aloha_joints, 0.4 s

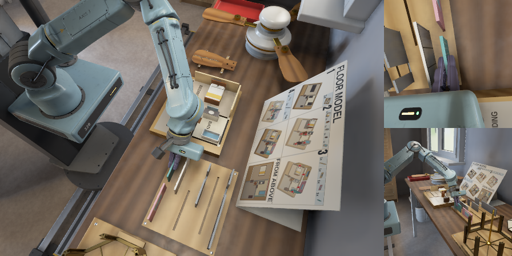R joints -41 61 -60 108 16 39 -122, 555 -88 56, 0 -57 -82, -100 0 0, 4. Torso joints 449. Base. Camera 694 -287 688, -18 47 -87, 93 36 0
[-0.724, 1.058, -1.053, 1.886, 0.286, 0.683, -2.129, 0.05, 0.449, 0.000, 0.000, 0.000]

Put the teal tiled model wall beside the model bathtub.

[-0.733, 1.033, -1.073, 1.884, 0.255, 0.710, -2.134, 0.00, 0.449, 0.000, 0.000, 0.000]
